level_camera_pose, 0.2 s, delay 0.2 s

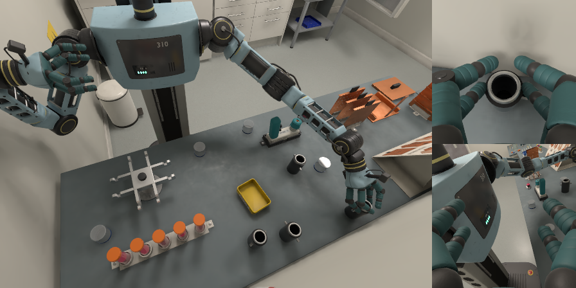R -335 353 480, 90 16 41, 35 29 -89, 85, tips 19 -51 131, 19 51 131, -19 51 131, -19 -51 131. L 522 647 212, 39 58 -72, -88 0 -48, 16, tips 19 18 128, 19 -14 127, -19 -28 131, -19 29 131. Base. Camera 1541, 3 82 57, 100 -4 0
R416588370590516541535529411085t500500500i500500500m500500500r500500500 L630662303539558428412500452016t500500500i500500500m500500500r500500500 B500500500

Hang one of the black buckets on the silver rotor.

Ri500500499m500500499r500500499 L630659303539558428412500452011t500498500i500503500m500519495r500481495
